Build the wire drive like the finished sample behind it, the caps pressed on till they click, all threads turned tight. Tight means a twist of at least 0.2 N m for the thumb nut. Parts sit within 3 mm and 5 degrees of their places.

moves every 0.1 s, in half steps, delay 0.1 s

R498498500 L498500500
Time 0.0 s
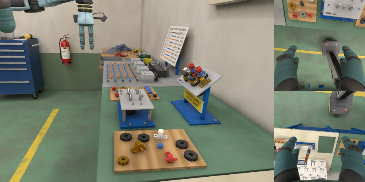C520 R467499278500600500476500597112t519434631i519566631m481566631r481434631e394447253 L443523461500600500524500403112t519566631i519434631m481434631r481566631e373479491

B502502499
B508509498
R498500502 L498500502 B517517496
B526526494
B534533492
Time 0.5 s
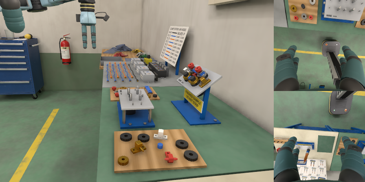C520 R468499281500600500477500597112t519434631i519566631m481566631r481434631e396447257 L446523465500600501523500403112t519566631i519434631m481434631r481566631e376479494

B540540490
B544544489
B546547489
B547548489
B547547489
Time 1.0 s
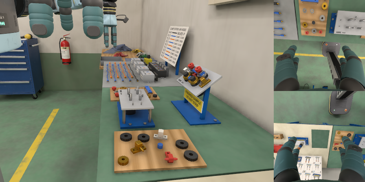C520 R484499307500600500481500598112t519434631i519566631m481566631r481434631e410447286 L470523492500600500519500402112t519566631i519434631m481434631r481566631e401479524

B545544489
B541540490
B535535491
B528529493
B520521495
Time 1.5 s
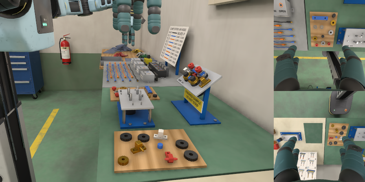C520 R498499328500600500484500599112t519434631i519566631m481566631r481434631e422447308 L489524513500600500516500401112t519566631i519434631m481434631r481566631e421479547

B511512497
hold
hold
hold
hold
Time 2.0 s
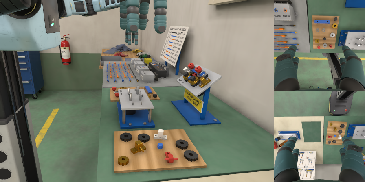C520 R498499329500600500485500599112t519434631i519566631m481566631r481434631e424447311 L491523514500600500516500401112t519566631i519434631m481434631r481566631e424479550

hold
hold
hold
hold
hold
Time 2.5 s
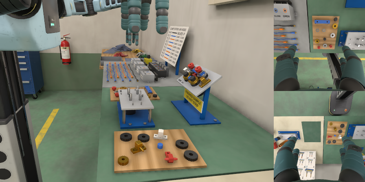C520 R499499330500600500485500599112t519434631i519566631m481566631r481434631e424447311 L491523515500600500516500401112t519566631i519434631m481434631r481566631e424479550

hold
hold
hold
R498502502 L498502502
R496512500e502514500 L496512500e502514500
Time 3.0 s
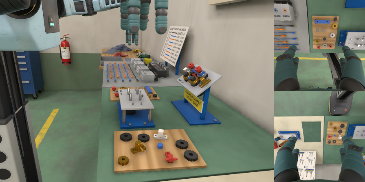C520 R499499330500600500485500599112t519434631i519566631m481566631r481434631e424447311 L492523515500600500516500401112t519566631i519434631m481434631r481566631e424479550

R496530500e502530500 L496530500e502532500
R496548500e502546500 L498548500e502546500
R498560500e502554498 L498560500e500554500
R498558500e502554498 L500558500e500552500
R498554500e502552498 L498554500e500552500
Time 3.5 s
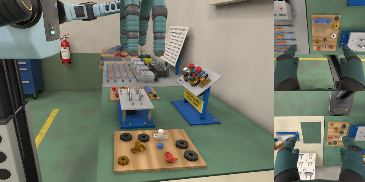C520 R499510330500600500485500599112t519434631i519566631m481566631r481434631e424457311 L491534515500600500516500401112t519566631i519434631m481434631r481566631e424488550

R496548500e502548500 L498548500e502548500
R496546500e502548500 L496546500e500548500
R496546502e502548502 L496546500e502548500
R498544502e502550502 L498546500e502550500
R498538500e502548504 L498538500e502548498
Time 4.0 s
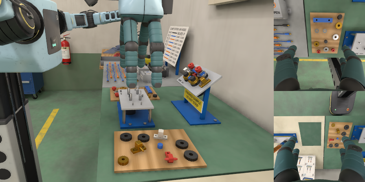C520 R498520330500600500485500599112t519434631i519566631m481566631r481434631e424467311 L491545515500600500516500401112t519566631i519434631m481434631r481566631e424499550

R498522500e502532502 L498522500e502534498
hold
hold
hold
hold
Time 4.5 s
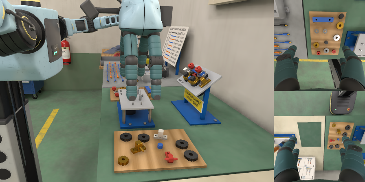C520 R499523330500600500485500599112t519434631i519566631m481566631r481434631e424471311 L491547514500600500516500401112t519566631i519434631m481434631r481566631e424503550

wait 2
R496502498500506500500
R490504496502516500500e496508496
R486508493502530500500e490514492
R480514491504544502500e487524485
R476520489506558502500e485530481
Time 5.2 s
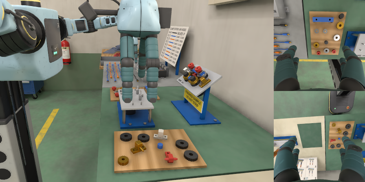C520 R498524329500600501493499600112t519434631i519566631m481566631r481434631e423473311 L491547515500600500516500401112t519566631i519434631m481434631r481566631e424503550

R472526491506570504500e483538479
R470532497506580506500e483544477
R470538503508588508500e487554475
R474540511508594510500e491560476 L498500502
R475542521508600512500e499562478
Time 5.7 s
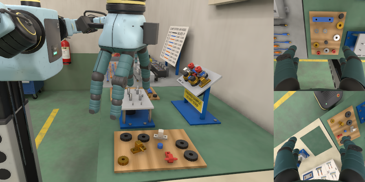C520 R492530328499600506546496589112t519434631i519566631m481566631r481434631e419481306 L491547514500600500516500401112t519566631i519434631m481434631r481566631e424503550

R479542533505602514500e509566480
R482540541503602516500e515566483
R488536550499600516500e523566485
R490532556497598514500e528564489
R494526560494596512500e534552493
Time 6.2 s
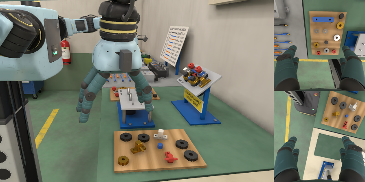C520 R488539335495599512595501532112t519434631i519566631m481566631r481434631e420495302 L491547515500600500516500401112t519566631i519434631m481434631r481566631e424504550

R496518560492590510500e542544498
R498512558490586508500e542532500
R498508554490580506500e542526502
R498504548488572502500e540518504
R496502542488564500500e538514504
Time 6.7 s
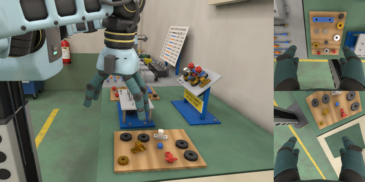C520 R488544349496600508591507459112t519434631i519566631m481566631r481434631e430505301 L491548515500600500516500401112t519566631i519434631m481434631r481566631e424504550

R497498534490556498500
R497498526492546496500
R499496520492536496500
R497496514494524498500
R498498508496514498500
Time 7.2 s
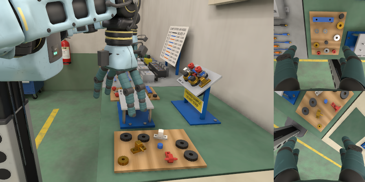C520 R488544355499600501569501428112t519434631i519566631m481566631r481434631e435506303 L491547515500600500516500401112t519566631i519434631m481434631r481566631e424504550

hold
hold
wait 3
R496498500
hold
hold
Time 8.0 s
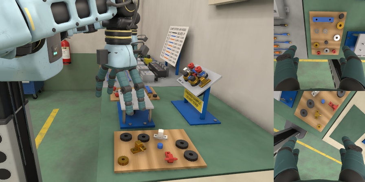C520 R488544356500600500566500425112t519434631i519566631m481566631r481434631e436506303 L491548515500600500516500401112t519566631i519434631m481434631r481566631e424504550

hold
R498496500t500503500i500497500m500497500r500503500 L498494500500502500500t500497500i500504500m500504500r500496500
Rt500512500i500488500m500488500r500512500 L498488500500506500500t500488500i500512500m500512500r500488500
R498494500t500512500 L496488500500516500500t500488500i500512500m500512500r500488500
Rt500511500i500489500m500489500r500511500 L494490500500530500500t500489500i500511500m500511500r500489500
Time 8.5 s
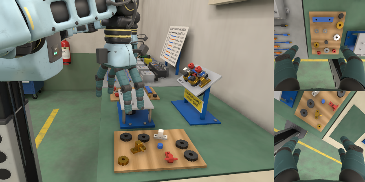C520 R488543356500600500566500425101t519442632i519559632m481559632r481441632e435506303 L491546515500600500513500401102t519559631i519441631m481441631r481559631e424504550

R498502500t500511499i500490499m500490499r500510499 L492496502500550500500t500489500i500511500m500511500r500489500
R498510500t500511500i500489500m500489500r500511500 L490502502500566500500t500489500i500511500m500511500r500489500
R496520500t500511500i500489500m500489500r500511500 L488506504500582500500t500489500i500511500m500511500r500489500
R496526500t500512500i500488500m500488500r500512500 L488508504500592500500t500489500i500511500m500511500r500489500
R496532500t500512500i500489500m500489500r500511500 L488510504500596500500t500489500i500511500m500511500r500489500
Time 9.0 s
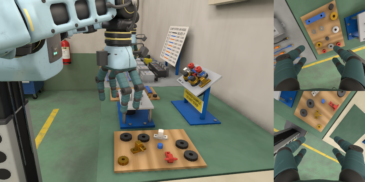C520 R487546356500600500566500425065t519460631i519542631m481542631r481458631e435506302 L490547515500600500462500408066t519540631i519458631m481458631r481542631e423504551

R498538500t500511500i500489500m500489500r500511500 L486514503500598500500t500489500i500511500m500511500r500489500
R498546500t500505500i500490500m500490500r500510500 L486514503500598500500t500490500i500512500m500512500r500488500e488500504
R498552502502500500500t500504500i500495500m500495500r500505500 L486514503500600500500t500495500i500505500m500505500r500495500
R498558500 L488516504500600500500t500496500i500506500m500506500r500494500
R496562500t500507499i500493499m500493499r500507499 L486518501500600500500t500496499i500505499m500505499r500495499
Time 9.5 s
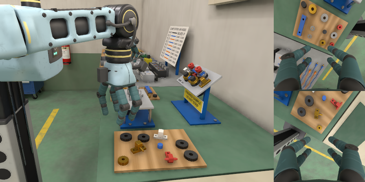C520 R488556356500600500566500425043t519471631i519531631m481531631r481469631e433507302 L487550516500600500409500459041t519528631i519470632m481470632r481530632e420505552

R496566500t500501500i500499500m500499500r500501500 L488518502500600500500t500491498i500512497m500512497r500488497
R496566500t500499500i500499500m500499500r500501500 L488516504500598500500t500499500i500502500m500502500r500498500
R498564500 L486518503500598500500t500502500
R498562500 L486518503500600500500t500504501i500496501m500496501
R498556500 L486520503500600502500
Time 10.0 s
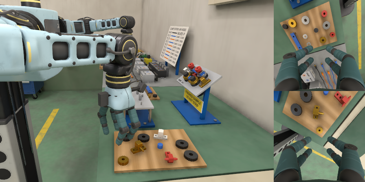C520 R487571356499600500566501425040t519472631i519528631m481528631r481472631e433508302 L484554516501600500406501534034t519525631i519475631m481475631r481525631e417507552

R498550500 L488520504500600502500r500501500e490500502
R498542502 L488520502500600500500e490498502
R496536502 L486520501500598500500
R496530500 L486522501500596500500
R498524500 L488522504500590500500
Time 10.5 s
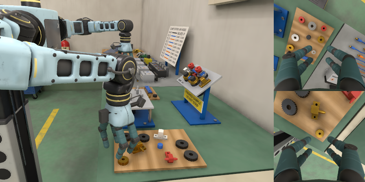C520 R487580356500600500566500425040t519472631i519528631m481528631r481472631e435509302 L482558517500600500449500586036t519526631i519474631m481474631r481526631e415507553

R498516500 L490520504500578500500
R500510500 L492518502500562500500
L494514502500544500500
L494512500500528500500
L494508500500514500500
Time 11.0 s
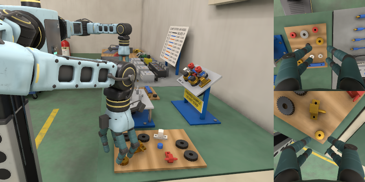C520 R487583356500600500566500425040t519472631i519528631m481528631r481472631e435510303 L481563518500600500497500600036t519526631i519474631m481474631r481526631e413509553

L496504500
hold
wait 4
L496498500
hold
hold
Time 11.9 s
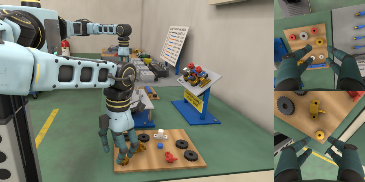C520 R487583356500600500566500425040t519472631i519528631m481528631r481472631e435510303 L480564518500600500501500600036t519526631i519474631m481474631r481526631e413509553

hold
R496508498 L498498500
R496516498
R496532498
R498542498
R498540498
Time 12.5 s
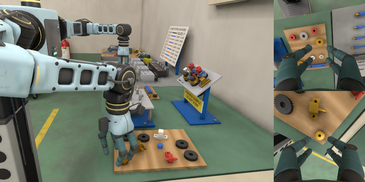C520 R487586356500600500566500425040t519472631i519528631m481528631r481472631e436511303 L480563518500600500501500600036t519526631i519474631m481474631r481526631e412509553

R498530498t500506500i500494500m500494500r500506500
R498516500t500512500i500488500m500488500r500512500
Rt500512500i500488500m500488500r500512500
Rt500511500i500488500m500488500r500512500
Rt500501499i500494498m500497499r500503499
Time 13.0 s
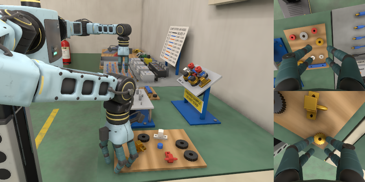C520 R487592355500600500566500425026t519481631i519523632m481520631r481480631e437512303 L480563518500600500501500600036t519526631i519474631m481474631r481526631e412509553

Rt500505497i500488495m500494496r500506496
R498506500500500502500t500508495i500481492m500490494r500510494
Rt500509496m500490495r500510495
R496500502t500511497i500482495m500491497r500509497
R496490504m500496499r500504499
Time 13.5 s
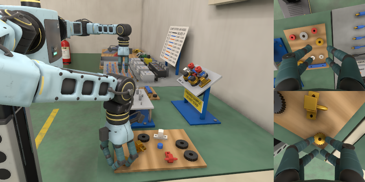C520 R487592355500600500566500425024t519481630i519521630m481508627r481492627e437512303 L480563518500600500501500600036t519526631i519474631m481474631r481526631e413509553

R498476512
R499460534
R499448564
R500438596500502500500
R501430620e590528540
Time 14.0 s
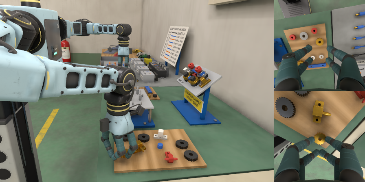C520 R487586361500600500566500425024t519482631i519522631m481507627r481493627e439513304 L480563517500600500501500600036t519526631i519474631m481474631r481526631e412509553

R503428634500502500500e612528560
R500428640500502500500e619528577
R500434642e620526597
R500436644500504500500
R500442646
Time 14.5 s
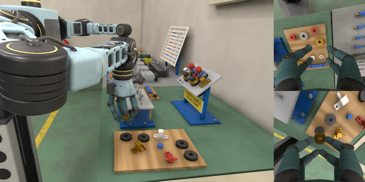C520 R488570393500600500565500424024t519482631i519522631m481507627r481493627e468520323 L480563518500600500501500600036t519526631i519474631m481474631r481526631e412509553

R500448650
R498460650502502500500
R498472646
R499496626e539494622
R500518600502502498500
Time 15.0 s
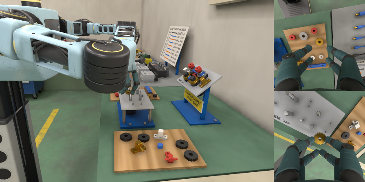C520 R489561422499600499563500422024t519482631i519522631m481507627r481493627e483521348 L480563518500600500501500600036t519526631i519474631m481474631r481526631e412509553

R500532560
R499534528
R500526506
hold
hold
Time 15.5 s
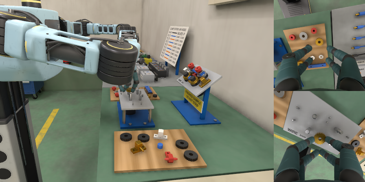C520 R489566436500600499562499422024t519482631i519522631m481507627r481493627e485522361 L480563518500600500501500600036t519526631i519474631m481474631r481526631e412509553

hold
hold
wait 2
R498498496
hold
R498498496
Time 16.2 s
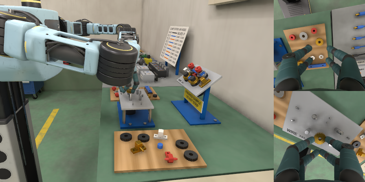C520 R489566436500600500562500422024t519482631i519522631m481507627r481493627e485523361 L480563518500600500501500600036t519526631i519474631m481474631r481526631e412509553

Ri500481493
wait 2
R498500498
R496504500
R494506500
R496510500
R496510498
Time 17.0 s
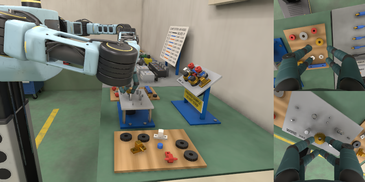C520 R489567436500600499562500422024t519481631i519521631m481507627r481493627e485523361 L480563518500600500501500600036t519526631i519474631m481474631r481526631e412509553

R498512498
R498510498
R498510498
R498510498
R498512498
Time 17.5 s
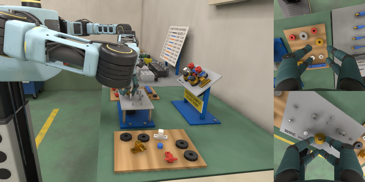C520 R488570437500600500562500422024t519481631i519521631m481507627r481493627e485524361 L480563518500600500501500600036t519526631i519474631m481474631r481526631e412509553

R498510496
R498510496
R498510498
R498510498
R498508498
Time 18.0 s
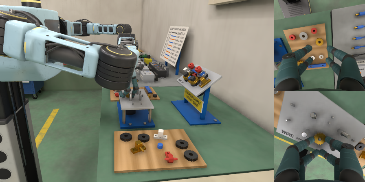C520 R488573436500600499562500422024t519481631i519521631m481507627r481493627e485525361 L480563518500600500501500600036t519526631i519474631m481474631r481526631e412509553

hold
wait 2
R500500498500500500500
hold
hold
R498500498
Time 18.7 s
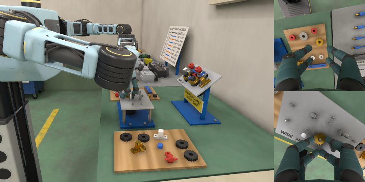C520 R488573436500600500562499422024t518481631i519521631m481507627r481493627e485525361 L480563518500600500501500600036t519526631i519474631m481474631r481526631e412509553

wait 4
Rt500508498i500487496m500498499r500502499
Rt500502499i500496499m500499500r500501500
Rt500499500i500501500m500501500r500499500
Rt500497500i500503500m500504500r500496500
Rt500495500i500505500m500507501r500493501
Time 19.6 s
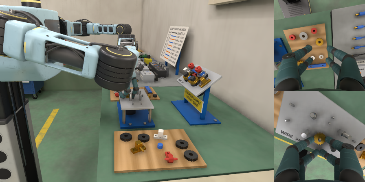C520 R488573436500600500562499422027t518480631i519523631m481508627r481493627e485525361 L480563518500600500501500600036t519526631i519474631m481474631r481526631e412509553

Rt500491500i500509500m500515503r500485503
Rt500490500i500509500m500515503r500485503
Rt500492500i500508500m500513503r500487503
Rt500495500i500503500
Ri500499500
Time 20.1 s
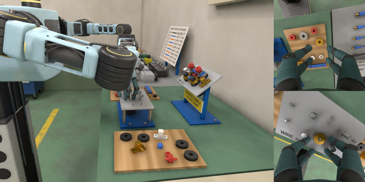C520 R488573436500600500562499422045t518470631i519531631m481523630r481477630e485525361 L480563518500600500501500600036t519526631i519474631m481474631r481526631e412509553

Rt500501500i500497500m500499500r500501500
Rt500507499i500490498m500492498r500507498
Rt500511498i500485496m500486496r500513496
Rt500512498i500484496m500486496r500514496
R498496498t500498501i500503501m500508502r500492502
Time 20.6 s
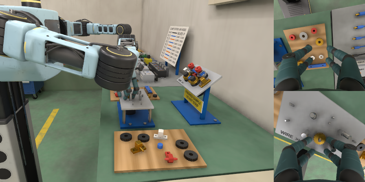C520 R488573436500600500562499422030t518476630i519522629m481517629r481483629e485526361 L480563518500600500501500600036t519526631i519474631m481474631r481526631e412509553

R498484498i500507502
R498468496t500498502i500503502m500504503r500495503
R502444488500498502500t500505499i500494499m500494499r500506499
R511430470500496502500t500510498i500486497m500486496r500515496
R527440437498490504500t500502500i500497500m500499500r500502500e498466452
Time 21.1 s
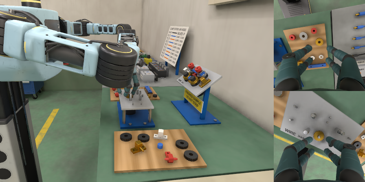C520 R489565435500600500563500422025t518479630i519520630m481517630r481483630e485522359 L480563518500600500501500600036t519526631i519474631m481474631r481526631e412509554

R542462404496486504500i500503501m500506501r500494501e489458420
R557494372494482506500e476466397 L498498496
R566520357494480508500
R568542351494480508500r500498501
R566554351492478508500
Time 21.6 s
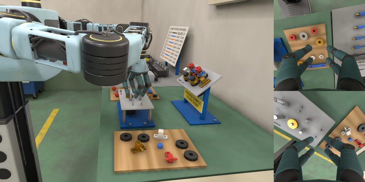C520 R501564409496600497573501431028t518478631i519522631m481522631r481478631e480517339 L480563518500600500501500600036t519526631i519474631m481474631r481526631e412509554

R566564355492478506500
R564570358492480506500
R557570372492482504500
R548566390492484502500
R533554421494488502500e483506481
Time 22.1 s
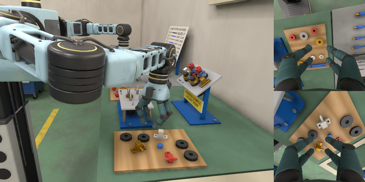C520 R515578380492599491582501443029t518478631i519523631m481522631r481478631e471520326 L480563518500600500501500600036t519526631i519474631m481474631r481526631e412509554

R520538449e492502492
R509522474
hold
hold
hold
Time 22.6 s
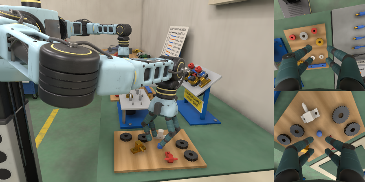C520 R518583373492599489584501445029t518478631i519523631m481522631r481478631e469520324 L480563518500600500501500600036t519526631i519474631m481474631r481526631e412509554

hold
hold
R498498502
R498498502500498500500
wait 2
R498500500
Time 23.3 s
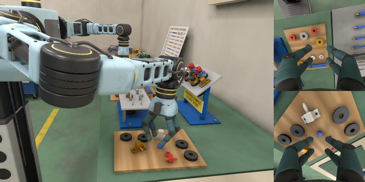C520 R518583374492599489584501446029t518478631i519523631m481522631r481478631e469520325 L480563518500600500501500600036t519526631i519474631m481474631r481526631e412509553

R496506498
R496514498
R496526496500502498500
R498534498
R498534498
R498526500t500505500i500496500m500496500r500506500
